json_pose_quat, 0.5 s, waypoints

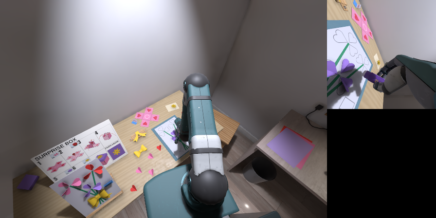R 509 -132 90, 29 -46 -84, 95 24 20, 19, tips 16 30 124, 21 63 125, 4 64 125. Base. Camera 13 152 962, 61 -17 -78, -28 -96 0
{"arm": {"position": [0.509, -0.132, 0.090], "rotation": [0.267, 0.612, 0.740, -0.087], "gripper": 0.019, "thumb": [0.016, 0.030, 0.124], "index": [0.021, 0.063, 0.125], "middle": [0.004, 0.064, 0.125]}, "base": [0.000, 0.000, 0.000]}

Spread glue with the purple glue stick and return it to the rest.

{"arm": {"position": [0.514, -0.007, 0.088], "rotation": [0.449, 0.288, 0.829, -0.167], "gripper": 0.004, "thumb": [0.016, 0.046, 0.119], "index": [0.020, 0.051, 0.121], "middle": [0.005, 0.058, 0.123]}}
